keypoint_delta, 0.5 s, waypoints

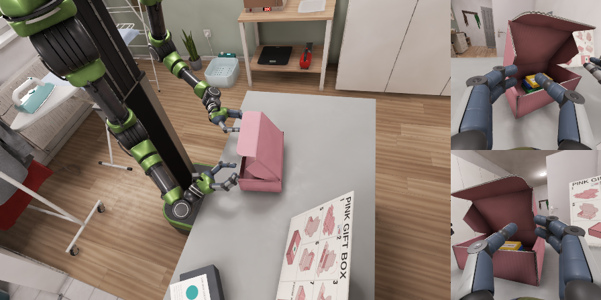R -123 769 503, 94 -32 10, 12 2 -99, 27, tips 0 -23 145, 12 21 146, -12 22 147. L -86 766 719, 78 2 -62, -62 0 -78, 28, tips 0 23 145, 12 -22 146, -12 -22 146. Base. Camera 1769, -15 78 61, 98 19 0

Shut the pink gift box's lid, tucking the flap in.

R526447461503503502513549494t500495500i500505500m500505500 L507469508438437469454407459t500500500i500499500m500500500 B500500500
